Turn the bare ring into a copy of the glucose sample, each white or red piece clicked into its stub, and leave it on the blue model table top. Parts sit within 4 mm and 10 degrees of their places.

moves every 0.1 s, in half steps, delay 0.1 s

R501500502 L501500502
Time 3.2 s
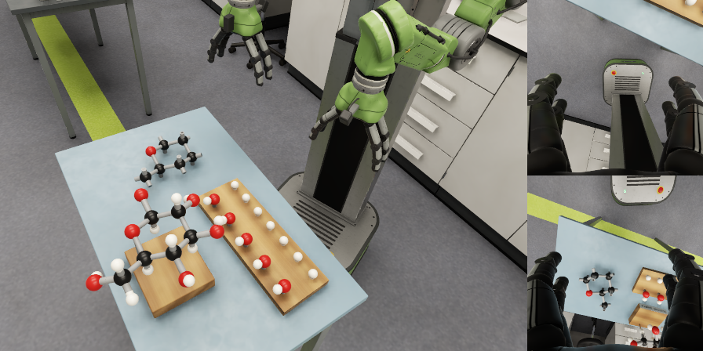C547 R497621448500600500581500442126t518426647i518574647m482574647r482426647e540586505 L558631393500600500419500558126t518574647i518426647m482426647r482574647e614592440

B502499495
B508495481
B516490463
B522486449
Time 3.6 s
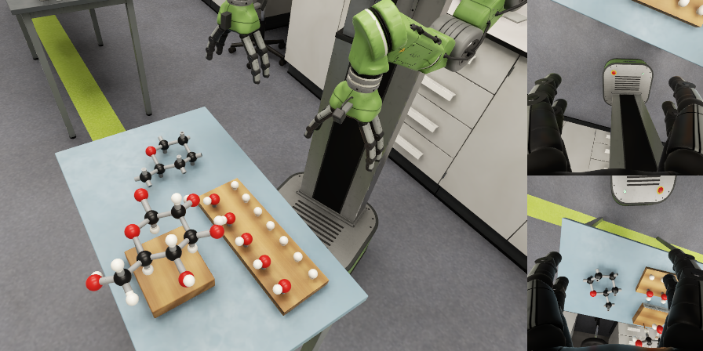C547 R495620451499600500579500439126t518426647i518574647m482574647r482426647e539586506 L553631394500600500421500561126t518574647i518426647m482426647r482574647e611592438

B525484441
B525484440
B523485445
B519488457
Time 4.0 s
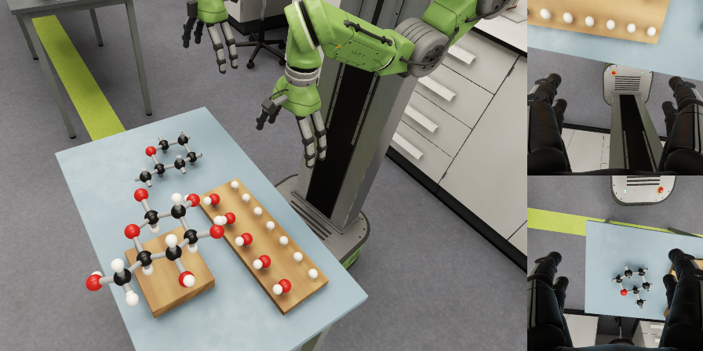C547 R476621462500600500567500426126t518426647i518574647m482574647r482426647e532586509 L523631396501600500433500574126t518574647i518426647m482426647r482574647e592592431

B512493472
hold
hold
hold
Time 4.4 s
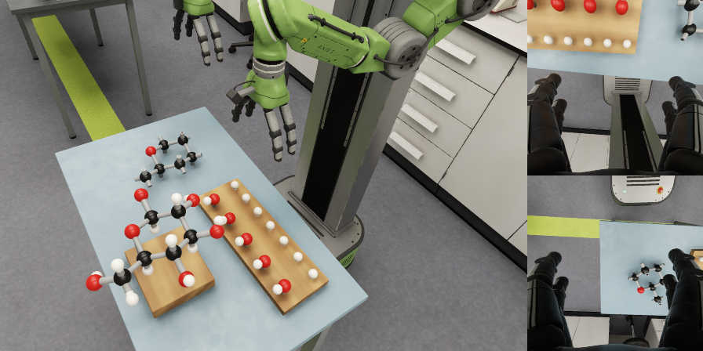C547 R470621469500600499562499421126t518426647i518574647m482574647r482426647e529586512 L513631400501600500438501579126t518574647i518426647m482426647r482574647e581592428

hold
hold
L494500500
hold
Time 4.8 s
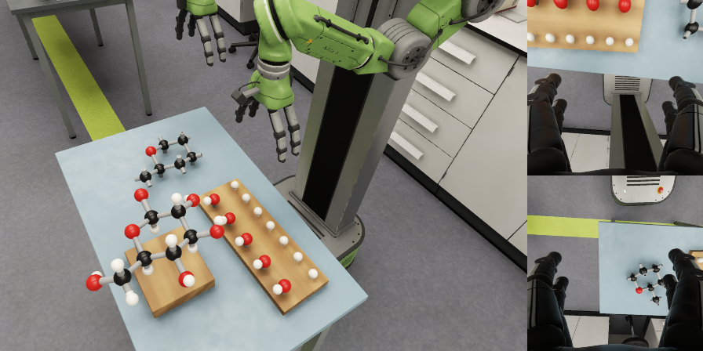C547 R471621468500600500562500421126t518426647i518574647m482574647r482426647e528586512 L514631399500600500438500579126t518574647i518426647m482426647r482574647e581592428

hold
hold
hold
R503506500e500506500 L503506500e500506500
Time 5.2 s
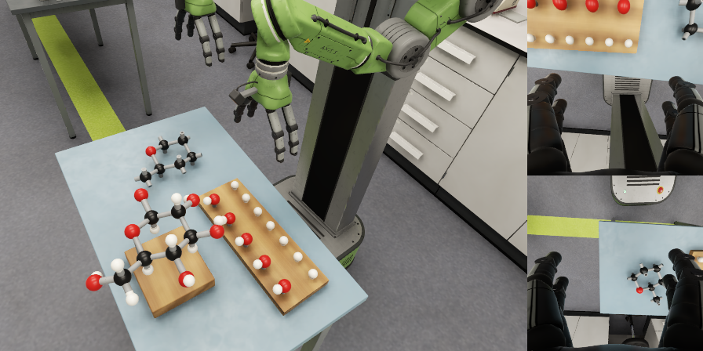C547 R471621468500600500562500421126t518426647i518574647m482574647r482426647e528586512 L514631399500600500438500579126t518574647i518426647m482426647r482574647e581592428

R500520500e500522500 L500522500e500522500
R500536500e500538500 L500536500e500538500
R500546500e500546500 L500546500e500546500
R501548502e500548500 L500546500e500546500
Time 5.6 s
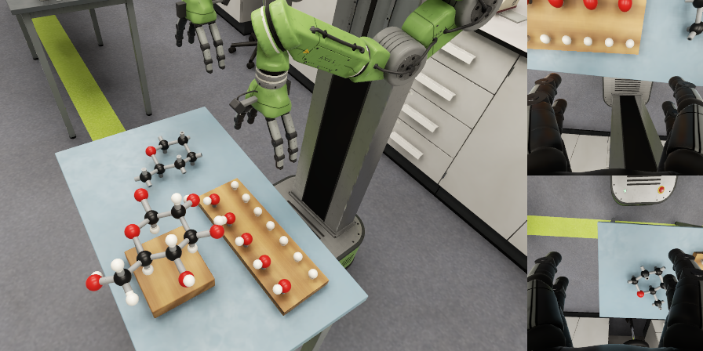C547 R471627468500600500562500421126t518426647i518574647m482574647r482426647e528591512 L514637399500600500438500579126t518574647i518426647m482426647r482574647e581597428

R501542502e500542500 L501540502e500542500
R501526502e500530500 L501528502e500532500
R503510500e500514500
Re500504500
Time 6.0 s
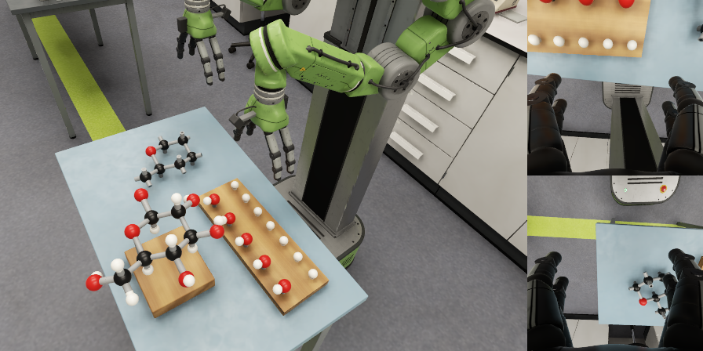C547 R471635468500600500562500421126t518426647i518574647m482574647r482426647e528600512 L514645399500600500438500579126t518574647i518426647m482426647r482574647e581606428

hold
hold
R499500498500498500500 L501500502500498500500t500499500i500501500m500501500r500499500
R494502484497486500500t500503501i500495502m500495502r500505502 L497500500498484501500t500494500i500506500m500506500r500494500
R488506468494470500500t500514504i500478506m500478506r500522506 L490498498496468501500t500488500i500512500m500512500r500488500
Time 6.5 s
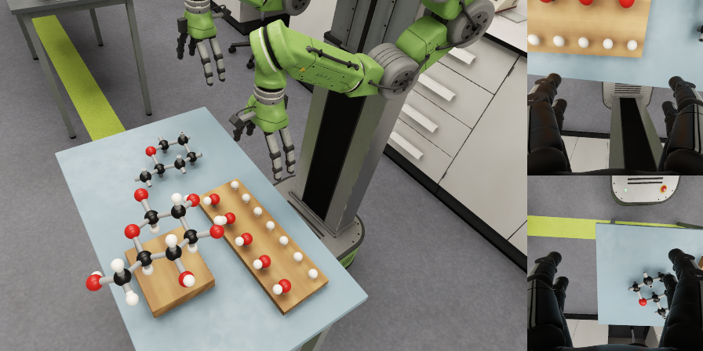C547 R471635468500600500562500422126t518426647i518574647m482574647r482426647e528600512 L514645399500600500438500578126t518574647i518426647m482426647r482574647e581606428

R482508455492454497500t500503501i500495502m500495502r500505502 L486498496494450502500t500489500i500512500m500512500r500488500
R478510448490440495500t500514503i500479504m500479504r500521504 L485498498493436504500t500491500i500511500m500511500r500489500
R477510443486426496500t500494497i500510496m500510496r500490496e458514467 L485500498493422504500t500494500i500511500m500511500r500489500e493496498
R477510443483414496500t500503500i500496500m500496500r500504500 L483500496491410505500t500495500i500511500m500511500r500489500e493492498
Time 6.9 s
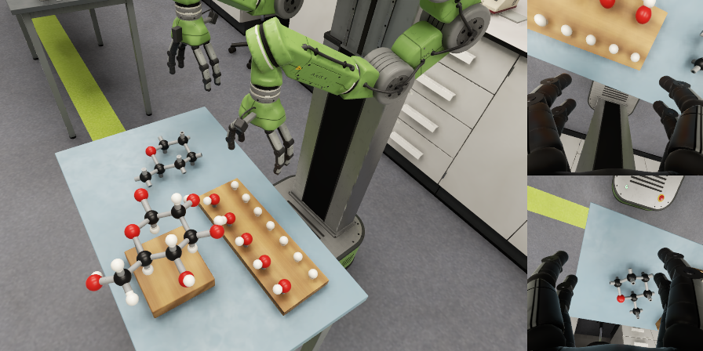C547 R467637459504600495584494446110t518435649i518561651m482561651r482439651e522601507 L511644398499600495414502551105t518561647i518440647m482440647r482560647e578609427

R477512446483410496500t500491497i500514495m500514495r500486495 L485500498489406509500t500495500i500511500m500511500r500489500e492502499
R478512448483408496500e451498463 L485500498491406514500t500493500i500511500m500511500r500489500e496508501
R478512448482408495500 L486500499490406516500t500492500i500511500m500511500r500489500e494514500
R478512448482408495500 L487500498490404516500t500491500i500512500m500512500r500488500e492516499
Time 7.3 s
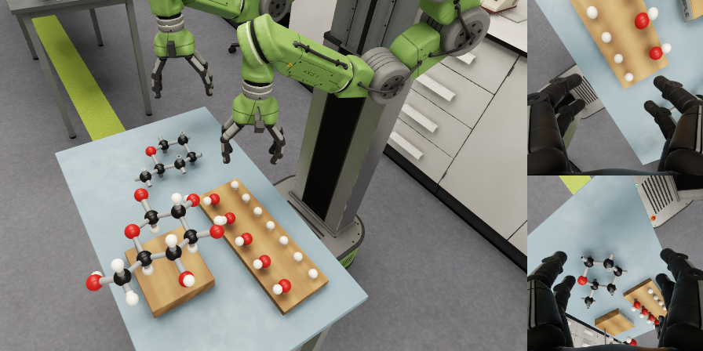C547 R462639446514598489599487512120t518431647i518567648m482567648r482433648e511601498 L507645397499599488401497484085t518554647i518453647m482453647r482547647e577608427

R478512448482408495500 L487500498493406519500t500491500i500512500m500512500r500488500e492516499
R479514446482408497500 L487502498493406522500t500491500i500512500m500512500r500488500
R480518443482410497500 L487504498494406524500t500492500i500505500m500505500r500495500
R478522445483412496500 L487504498495408525500t500490500i500506500m500506500r500494500
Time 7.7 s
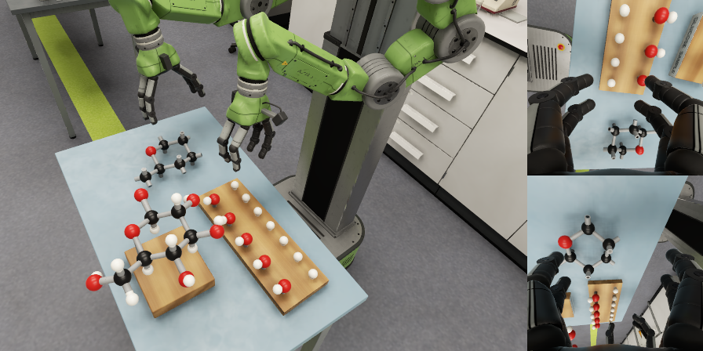C547 R458643434526596492566488574126t518429647i518570647m482570647r482430647e500596488 L503645396496598479439481423059t518542647i518467647m482467647r482533647e575613427

R478526448483420496500 L489506499495408528500t500488500
R482530452486432496500 L489508499495408528500t500492499i500514497m500514497r500486497
R489534467489448499500 L490508498498410531500t500498500i500501500m500501500r500499500
R494534481492464499500 L492510499498410534500t500497499i500502499m500502499r500498499
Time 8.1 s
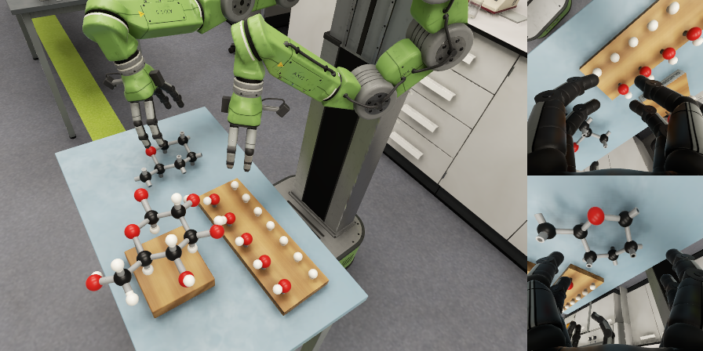C547 R453649422534594500511496599126t518429647i518570647m482570647r482430647e489591475 L500646395494596471507472404039t518530647i518474647m482474647r482526647e573619427

R499520493494482500500 L494514500499412535500t500498500i500495501m500495501r500505501
R502504499497494503500 L493516501499414535500
R501500502 L496516501501422534500
L498516501501432531500
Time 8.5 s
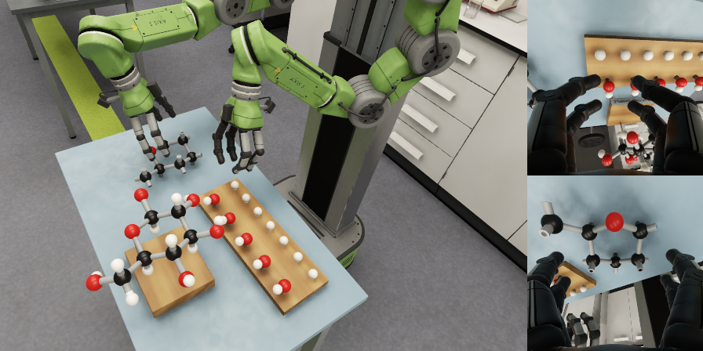C547 R453653420534594502494500600126t518429647i518570647m482570647r482430647e487592472 L498650394491593464571481433037t518527646i518474646m482474646r482526646e572626427

L498514501501446526500i500499500m500499500r500501500
L500512500502462520500
L503506500501480513500
hold
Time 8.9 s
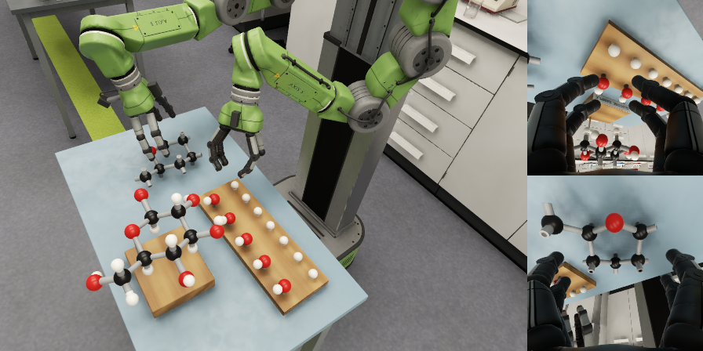C547 R452654420534594502494500600126t518429647i518570647m482570647r482430647e487592472 L497653394488591460595498468039t518527646i518473647m482473647r482527647e573630428

L503500503
hold
hold
hold
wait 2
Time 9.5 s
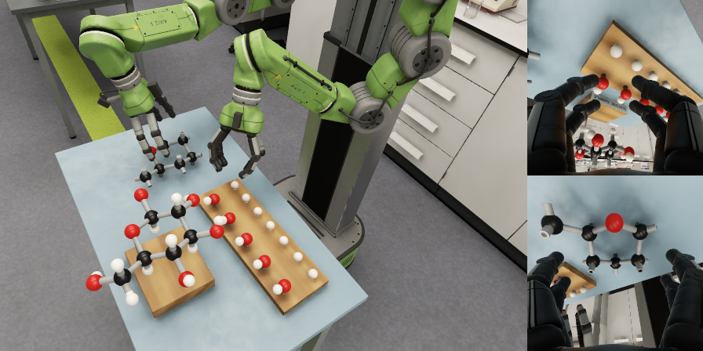C547 R452654420534594502494500600126t518429647i518570647m482570647r482430647e487592472 L498653394487591460596500470039t518527646i518473647m482473647r482527647e574631428

R503496503
hold
hold
R503500500
R503506500 L503498500
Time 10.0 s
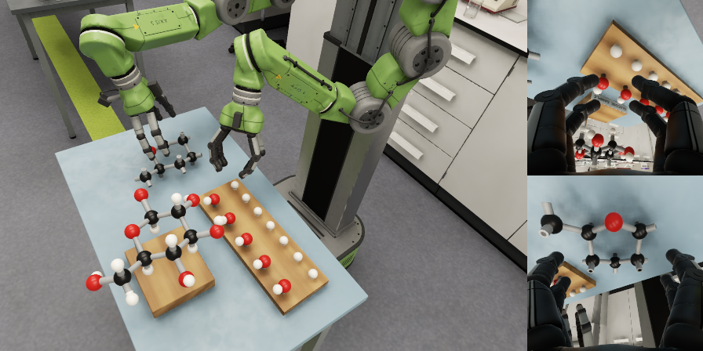C547 R453653420534594502494500600126t518429647i518570647m482570647r482430647e487592473 L498653394487591460596500470039t518527646i518473647m482473647r482527647e574631428

R501514502
R504524502
R506536500
R510544502
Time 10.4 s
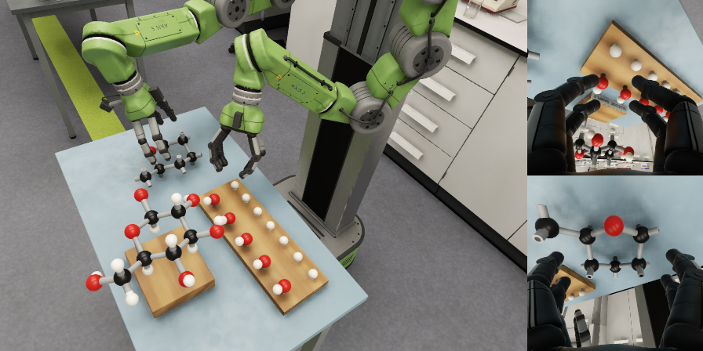C547 R453658420534594502494500600126t518429647i518570647m482570647r482430647e487594473 L498653394487591460596500470039t518527646i518473647m482473647r482527647e574630428

R517552501
R520552501
R518546503
R515536502
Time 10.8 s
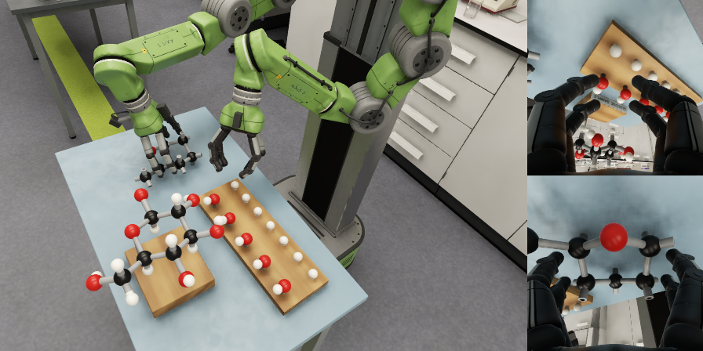C547 R456669420534594502494500600126t518429647i518570647m482570647r482430647e488600473 L498653394487591460596500470039t518527646i518473647m482473647r482527647e574631428

R513528502
R508518501
hold
hold
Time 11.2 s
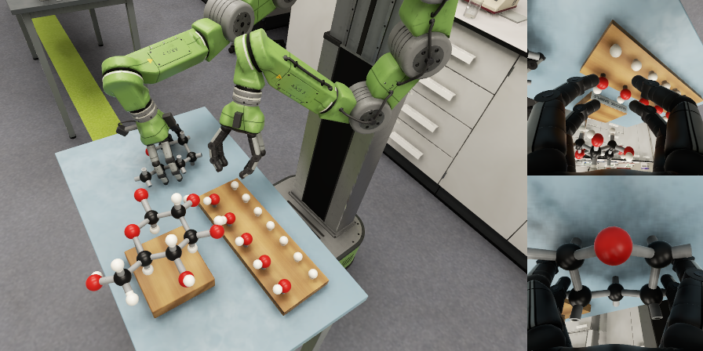C547 R458675420534594502494500600126t518429647i518570647m482570647r482430647e490603474 L498653394487591460596500470039t518527646i518473647m482473647r482527647e574631428

R501498502
hold
Rt500505500i500495500m500495500r500505500
hold
Rt500505500i500495500m500495500r500505500
Rt500503500i500495500m500495500r500505500
Ri500495500m500495500r500505500
Rt500502500i500495500m500495500r500504500
Rt500503500i500495500m500496500r500504500
Rt500503500i500495500m500495500r500505500
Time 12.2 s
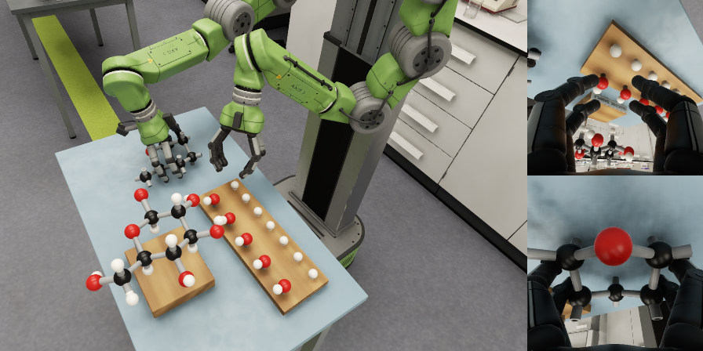C547 R458675420534594502494500600106t518437647i518559647m482560647r482440647e490604474 L498653394487591460596500470039t518527646i518473647m482473647r482527647e574631428

Rt500500499i500495500m500500499
Rt500506501i500490501m500489501r500510501
Rt500522502i500469500m500468500r500531500
Rt500537499i500450493m500448493r500550493
Rt500539498i500447490m500446491r500553491
Rr500550492
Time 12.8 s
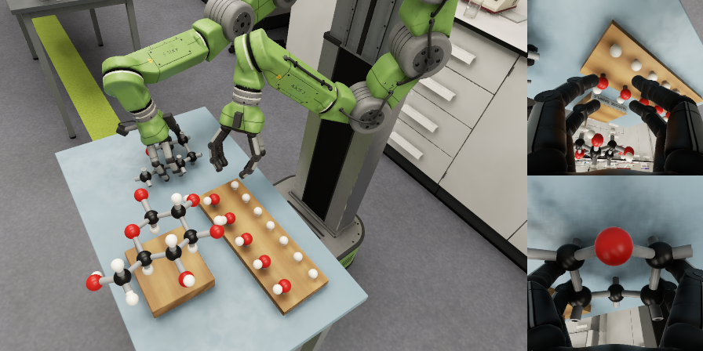C547 R458675420534594502494500600095t518442647i518553646m482554646r482447646e490604474 L498653394487591460596500470039t518527646i518473647m482473647r482527647e574630428

R501488502t501534498i500449491m500449492r500548493 L501504502
R501468502498500501500r500547493 L501514502
R497448508495500512500 L503524503
R489430518492502528500 L503532503
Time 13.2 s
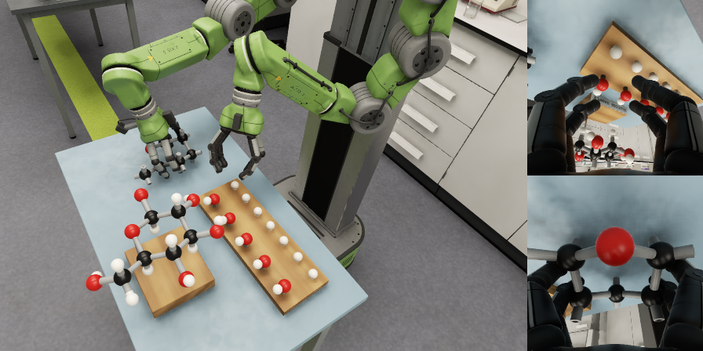C547 R458672420533594502494500600094t517443646i518553646m482553646r482449646e491603474 L498655394487591460596500470039t518527646i518473647m482473647r482527647e575631428

R482420529489502542500 L504532502
R475418535486500554500 L504526502
R472422538486502560500 L503516503
R471428536485502561500 L501506502
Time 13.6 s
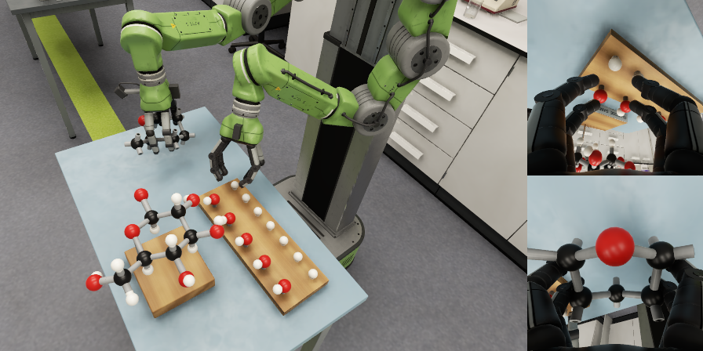C547 R453656425504600492494508599094t517443646i518553646m482553646r482449646e503603486 L498661394487591460596500471039t518527646i518473647m482473647r482527647e577632428

R468436533484502564500
R467440532484502564500
R464442534483502563500
R462446536484502564500
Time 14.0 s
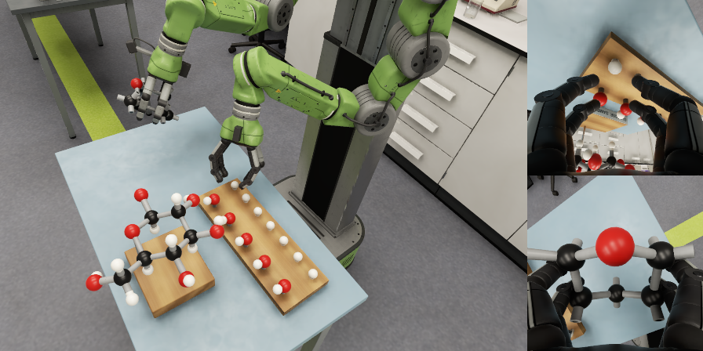C547 R444641432458588480489518598094t517443646i518553646m482553646r482449646e518608502 L498662394487591460596500470039t518527646i518473647m482473647r482527647e578632428

R455464531484502564500
R448490522484502564500
R457524506485502561500
R481558485485502553500
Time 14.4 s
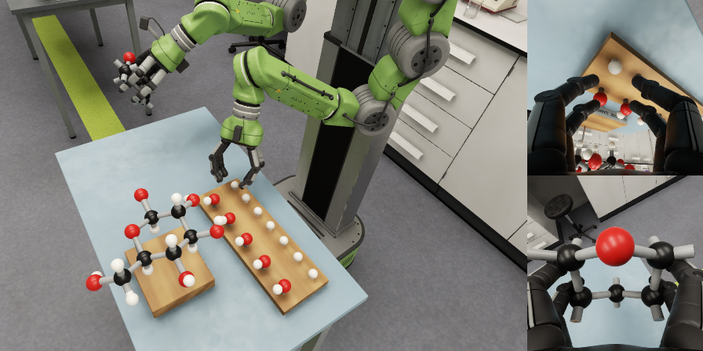C547 R433632438423556471481523595094t517443646i518553646m482553646r482449646e528615515 L498662395487591460596500470039t518527646i518473647m482473647r482527647e578632428

R500570473487500543500
R509560474492498531500
R510538481496498517500
hold
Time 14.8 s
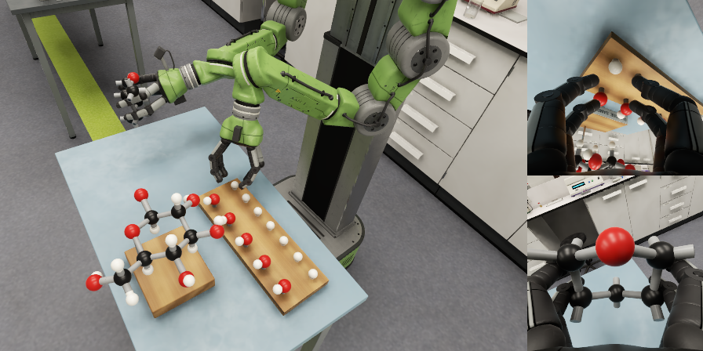C547 R430644434409527468475525593094t517443646i518553646m482553646r482449646e529624519 L498662394487591460596500470039t518527646i518473647m482473647r482527647e578632428

Ri499449491m499449492r499546493
Ri499449491m499449492r499546493
Ri499449491m499449492r499546493
Ri499449492m499449492r499546493
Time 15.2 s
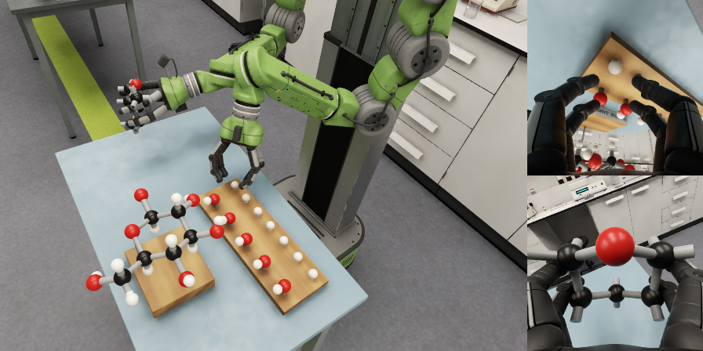C547 R431646433408524467473525593094t517443646i518553646m482553646r482449646e529625519 L498662394487591460596500470039t518527646i518473647m482473647r482527647e578632428

R499494496503496503500i499449492m499449492r499546493
R494486490507490508500i499449491m499449492r498546493
R490478482509484511500i498449491m498449492r498546493
R487474476513478515500i498449491m498449492r498546493
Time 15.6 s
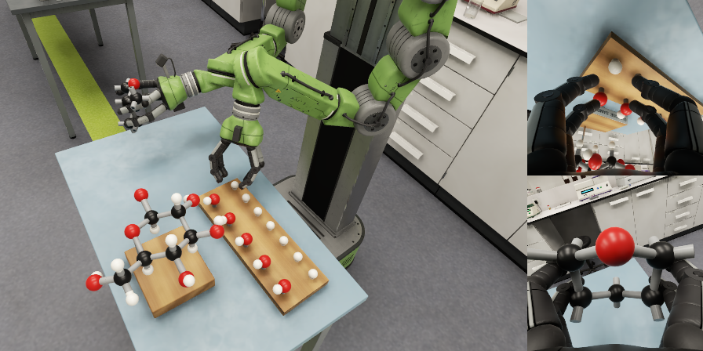C547 R429644431409522464468521592094t517443646i518553646m482553646r482449646e529625518 L498662394487591460596500470039t518527646i518473647m482473647r482527647e578632428

R488470474516472521500i498449492m498449492r498546493
R491468471517470525500i498449492m498449492r498546493
R496468471515468527500i498449492m498449492r498546493
R500470473514466528500i498449491m498449492r498546493e502474490 Le500502500
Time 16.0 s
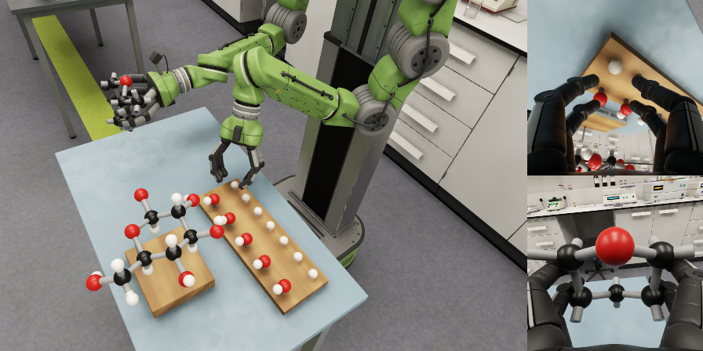C547 R427637424416512447447503585094t517443646i518553646m482553646r482449646e529624516 L498662394487591460596500470039t518527646i518473647m482473647r482527647e578632428

R504476478512468529500i498449491m498449492r498546493e502476490
R511484482510472526500i498449492m498448492r498546493e502498493
R512492487507476520500i498449492m498448492r498546493e503520495 Le500502500
R509496489506480516500i498449492m498449492r498546493e502532496 Le500498500
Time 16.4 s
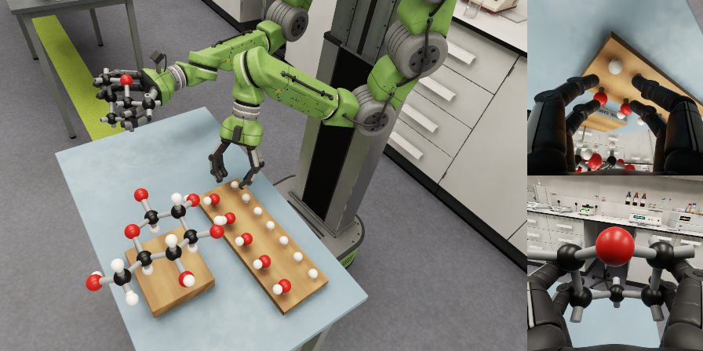C547 R428633419428501430431484571094t517443646i518553646m482553646r482449646e529621514 L498662394487591460596500470039t518527646i518473647m482473647r482527647e577633428

R509498492505484514500i498449492m498449492r498546493
R510498494503486513500i498449492m498448492r498546493
R512498495502486511500t502535498i498449491m498448492r498546493
R510498496502488511500i498449491m498448492r498546493
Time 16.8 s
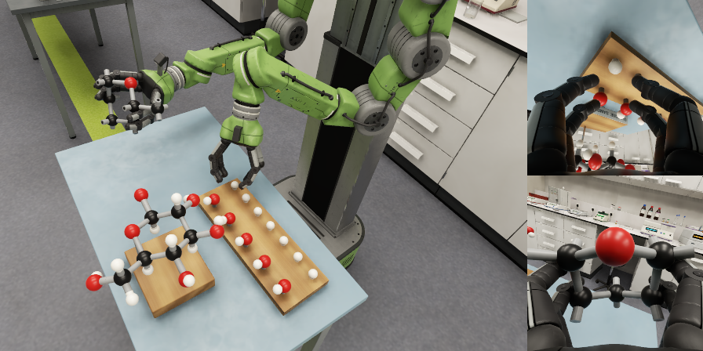C547 R431633417438496421425473560094t517443646i518553646m482553646r482449646e530628513 L498662394487591460596500470039t518527646i518473647m482473647r482527647e578632428

R509498498501490510500i498449492m498448492r498546493
R507498499501492507500i498449492m498448492r498546493
Ri498449492m498448492r498546493
Ri498449492m498448492r498546493
